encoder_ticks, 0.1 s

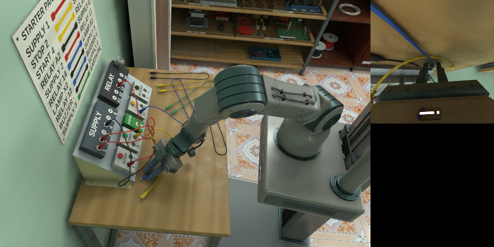R joints -41 54 -32 129 145 59 -152, 541 186 816, 57 48 -67, -65 76 -1, 21. Torso joints 535. Base. Camera 366 653 1692, 9 -63 -77, -98 -20 6
1576,2667,1687,3519,3693,2722,316,21,535,0,0,2048

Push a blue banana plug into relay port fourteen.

1576,2667,1687,3519,3693,2722,316,0,535,0,0,2048
